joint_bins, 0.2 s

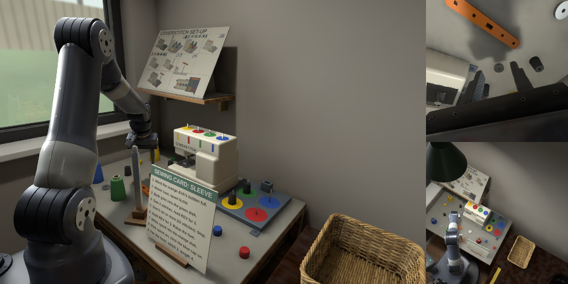R joints -34 32 92 4 42 -13, 459 277 114, 19 18 -97, -69 72 0, 48. Torso joints 421. Base. Camera -62 -491 520, 73 59 -33, 64 -77 4

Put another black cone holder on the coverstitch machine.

110 139 113 119 128 148 112 128 128 128 128
